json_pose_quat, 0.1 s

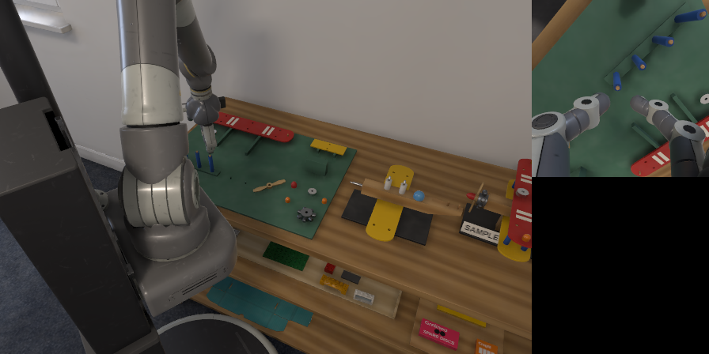R 327 408 895, 2 7 -100, 25 96 7, 24, tips 0 -25 176, 30 124 157, 0 22 178, -30 125 157. Base. Camera -50 -518 1636, 40 63 -67, 84 -55 -2
{"arm": {"position": [0.327, 0.408, 0.895], "rotation": [0.006, 0.128, 0.991, 0.034], "gripper": 0.024, "thumb": [0.000, -0.025, 0.176], "index": [0.030, 0.124, 0.157], "middle": [0.000, 0.022, 0.178], "ring": [-0.030, 0.125, 0.157]}, "base": [0.000, 0.000, 0.000]}

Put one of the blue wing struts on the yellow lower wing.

{"arm": {"position": [0.327, 0.408, 0.893], "rotation": [0.005, 0.128, 0.991, 0.035], "gripper": 0.025, "thumb": [0.000, -0.026, 0.176], "middle": [0.000, 0.023, 0.178], "ring": [-0.030, 0.124, 0.157]}}
